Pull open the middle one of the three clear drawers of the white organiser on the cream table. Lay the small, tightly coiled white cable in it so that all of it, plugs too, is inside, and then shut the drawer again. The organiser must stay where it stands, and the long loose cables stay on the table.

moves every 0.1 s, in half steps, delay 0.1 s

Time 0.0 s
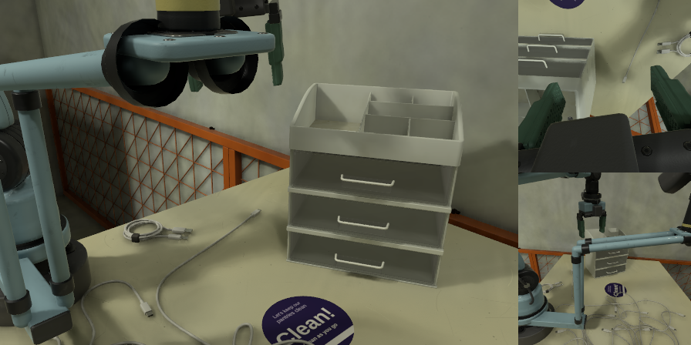C522 R496531394512599509401510513094

hold
R507506498501486498500
R516516495501466496500
R527526490504438493500
R536536487506416489500
R542538483505402485500
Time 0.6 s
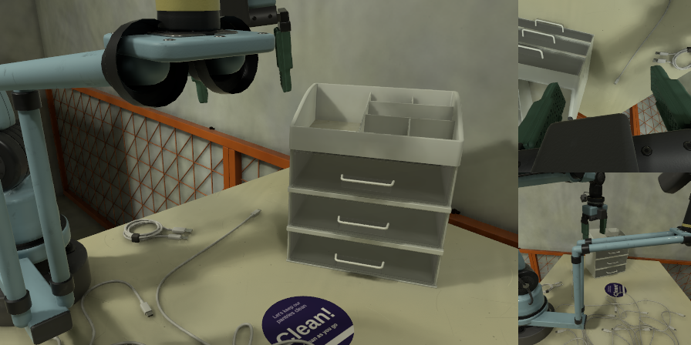C522 R500535393511598515403514480094

R543540481505398480500
R541538478504396476500
R541536478506398470500
R539534478505398468500
R540534476504400463500
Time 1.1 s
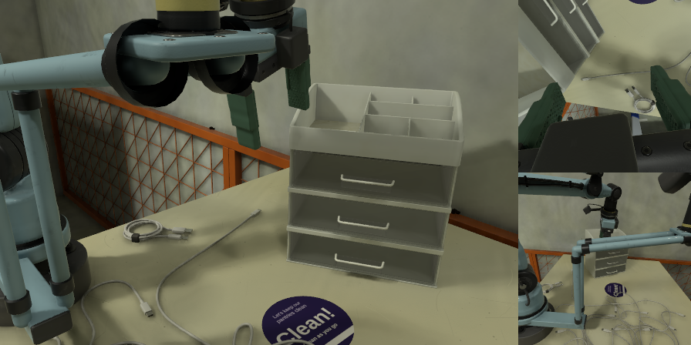C522 R510544388512595529452532418094

R540534476503402461500
R542536476502402456500
R542538476499404453500
R546542478498404451500
R549546481499408449500
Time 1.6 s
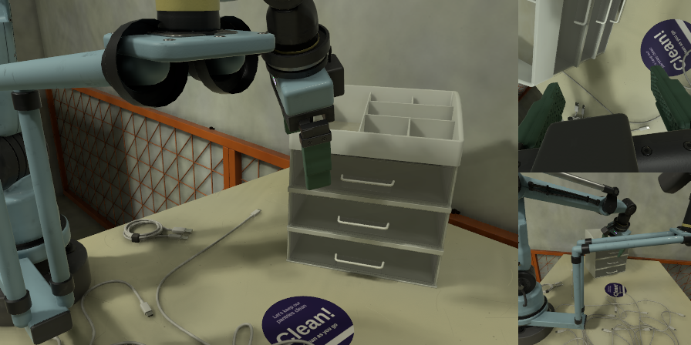C522 R520553383516589542535535413094

R556552485499408447500
R560560491497412446500
R566568498497418448500
R558562503497434459500
R545548505498452470500
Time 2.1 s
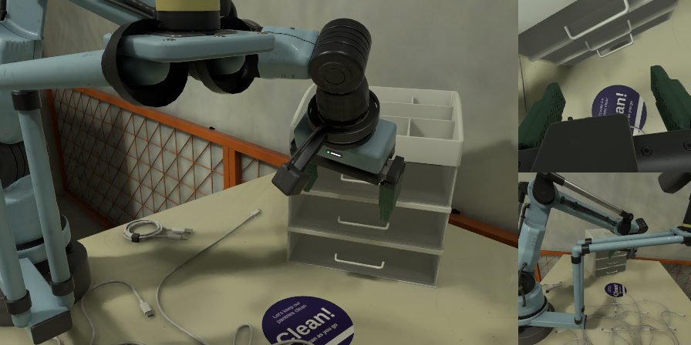C522 R533567381518582554590508458094

R526528505498474482500
R512514502499488491500
hold
hold
R501502503
R504516518
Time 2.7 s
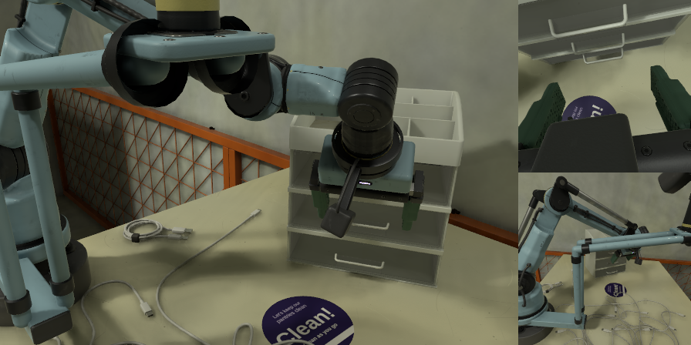C522 R537570382518581556595500469094

R508536537
R511554553
R514560558
R512554551
R509542535
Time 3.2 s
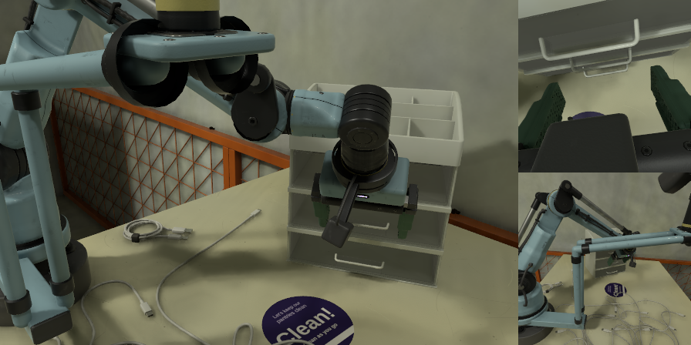C522 R539580391518581555595500469094

R505524516
hold
hold
R500500500500498500468
hold
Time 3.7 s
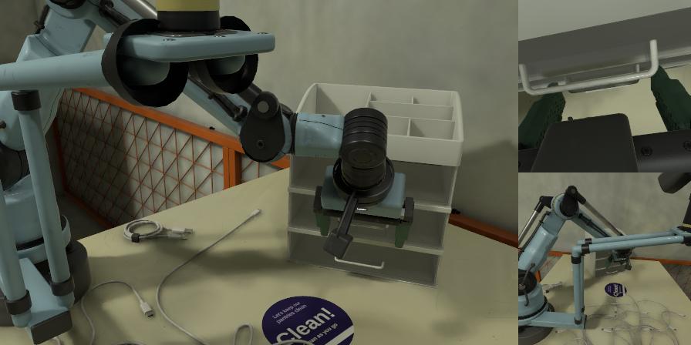C522 R540585395518581556595500469094

hold
hold
hold
hold
hold
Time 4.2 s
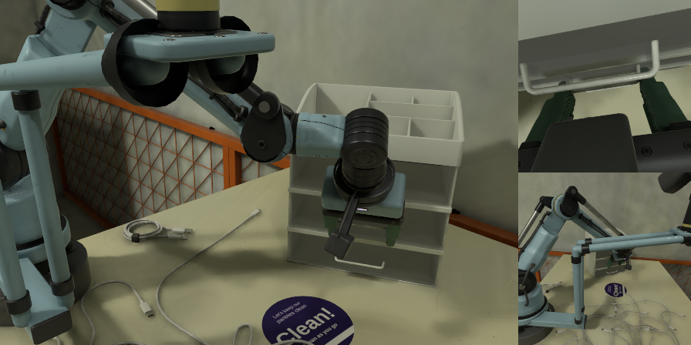C522 R540585395518581556595500470071

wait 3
R494498481493502502500
R487498459485502506500
R477498433474500508500
R474496417466500512500
R469496407462500512500
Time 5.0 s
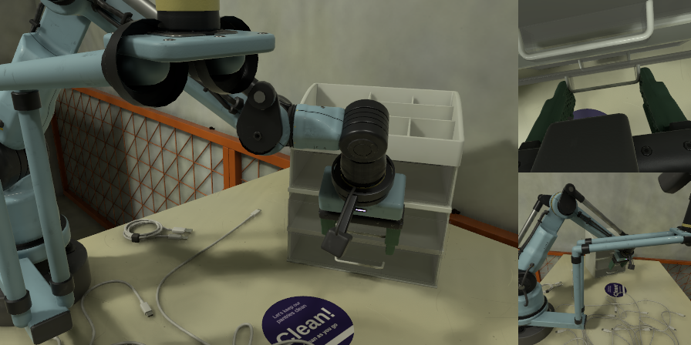C522 R537584384514589544595500470071

R469496405462500512500
R470494409462500512500
R473494419466500512500
R480496440474500508500
R488498460484500505500
